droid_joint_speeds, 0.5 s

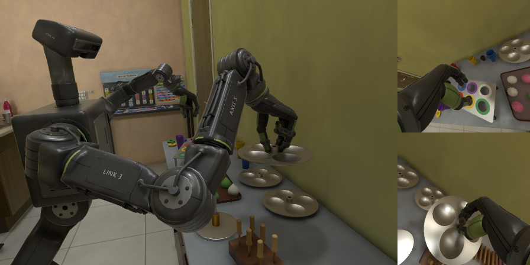R joints 76 38 -38 98 56 -105 32, 547 -230 277, 0 0 -100, 99 11 0, 15, tips 15 31 124, 23 62 125, 6 61 125, -10 42 56, -22 42 51. L joints 132 77 -106 122 78 -89 62, 424 350 269, 0 0 -100, -94 -33 0, 35, tips 15 -22 124, 24 -71 125, 6 -72 126, -10 -41 66, -21 -39 59. Torso joints 413. Base. Camera 265 -775 479, 17 95 -25, 98 -19 -7

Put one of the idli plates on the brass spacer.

[0.00, 0.00, 0.00, -0.01, 0.00, 0.01, -0.01, 0.99, 0.000, 0.000, 0.000, 0.000, 0.000, 0.000, 0.000, 0.000, 0.000, 0.000, 0.000, 0.000, 0.000, 0.000, 0.000, 0.00, -0.01, 0.00, -0.01, 0.00, 0.00, 0.01, 0.64, 0.000, 0.000, 0.000, 0.000, 0.000, 0.000, 0.000, 0.000, 0.000, 0.000, 0.000, 0.000, 0.000, 0.000, 0.000, 0.000, -0.029, 0.199, -0.403]
